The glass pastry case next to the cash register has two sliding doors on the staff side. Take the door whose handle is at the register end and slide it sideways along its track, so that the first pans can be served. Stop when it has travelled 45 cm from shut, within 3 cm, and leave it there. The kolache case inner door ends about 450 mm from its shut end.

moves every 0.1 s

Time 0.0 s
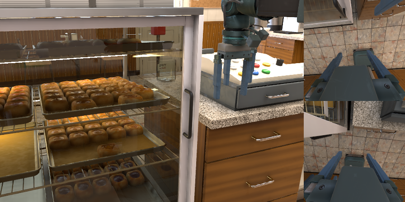C518 R570562487500600500593500538080e586499467 L554562451500600500593500538080e564499427

R501498499 L501498499500500500497
L498498500501501501500
L495498501503501502489
L488498503507503503500
L482496506512505504490
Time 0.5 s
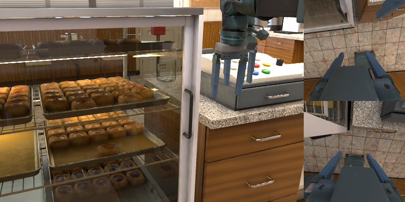C518 R570562487500600500593500538080e586499467 L550562453497600507594500534062e563499425

L478494508515506505500
L477492509516506506491
L478489510516507506500
L480487510517507505492
L482484509517507504500
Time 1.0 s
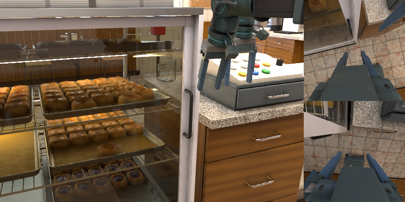C518 R570562487500600500593500538080e586499467 L538557459492592537597500522042e557499414

L484482508517507504500
L487480508517507504500
L489478507517507503500
L491478505516506503500
L493479503514505502500
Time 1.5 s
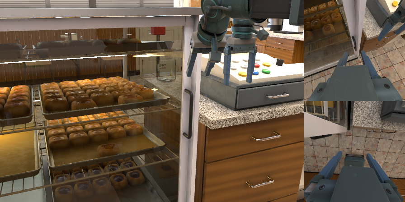C518 R570562487500600500593500538080e586499467 L532547462494577564599500510042e551499402

L496483502510504501500
L498488501507503501500
L500493500
hold
L501498499
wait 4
L502498499
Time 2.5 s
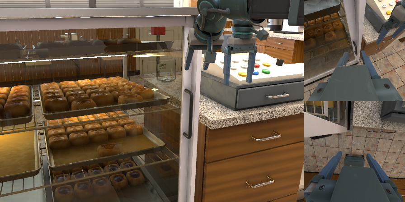C518 R570562487500600500593500538080e586499467 L531544463495571570600500507042e549499398

hold
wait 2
R501499499 L501499499
R501504499e500506500 L501503499e500506499
R501511499e500512501 L501510499e500512499
R500518500e500519501 L501517499e500519500
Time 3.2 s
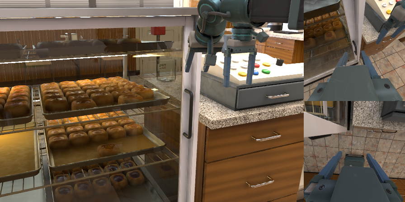C518 R570564487500600500593500538080e586501467 L531546463495571570600500507042e549501398

R500523500e500522501 L501523499e500522501
R501528499e500523500 L501527499e499523504
R501527499e500522500 L501526499501500500500e499522503
R501528499e500522500 L501525499e500522502
R501527499e500522500 L501523499e500522501
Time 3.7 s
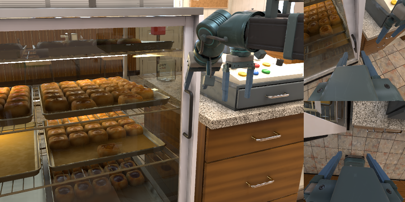C518 R570577487500600500593500538080e586514467 L531559463495572569600500507042e549514398

R501527499e500522500 L501524500e500522501
R501528500e500522501 L501524500e500522502
R501527500e500522501 L501524499e500522501
R501527499e500522500 L501524499e500522501
R501526499e500522500 L501523499e500522500
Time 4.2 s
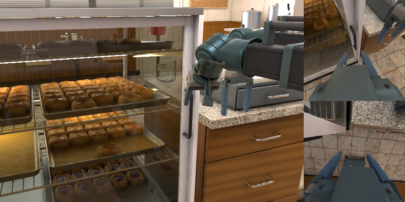C518 R570589487500600500593500538080e586526467 L531572463495572569600500507042e549526398

R500525499e500522500 L501522499e500522500
R501522499e500522500 L501519499e500522498
R501515499e500517500 L501513499e500517498
R501506500
hold
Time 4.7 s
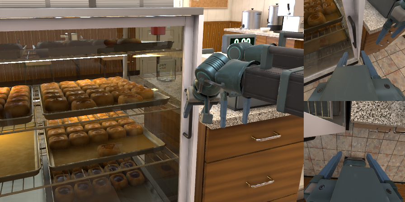C518 R570599487500600500593500538080e586536467 L531580463495570571600500507042e549536397

hold
L500498500
hold
L501498501
L502498510
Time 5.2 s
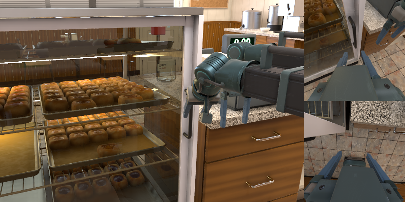C518 R570599487500600500593500538080e586536467 L531580463495570571600500507042e549536398

L502499522
L501499532
L501498535
L500498531
L500498525500500500460
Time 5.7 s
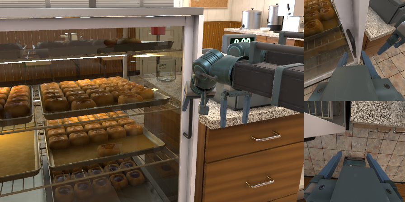C518 R570599487500600500593500538080e586536467 L531580479495571571600500507042e548536412

L500498517500500500460
L501498510500500500460
L501498504
L500498501500500500462
hold
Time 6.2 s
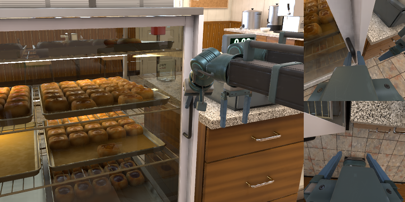C518 R570599487500600500593500538080e586536467 L531580484495571570600500507012e547536418

hold
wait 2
L497498497
L490498494
L477498489
L464498483
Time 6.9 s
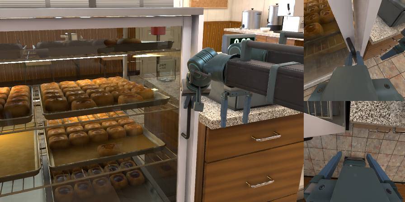C518 R571599488500600500593500538080e586536467 L529580484496571570600500506012e544536417

L453498479
L447498476
L444498475
L443498475
L443498475
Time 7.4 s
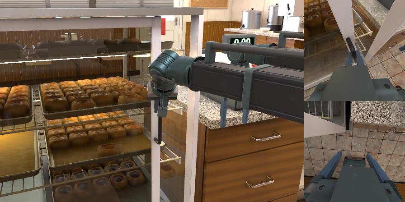C518 R570599487500600500593500538080e586536467 L502580473497571571600499505012e522536409

L443498475
L443498475
L443498475
L443498475
L443498475
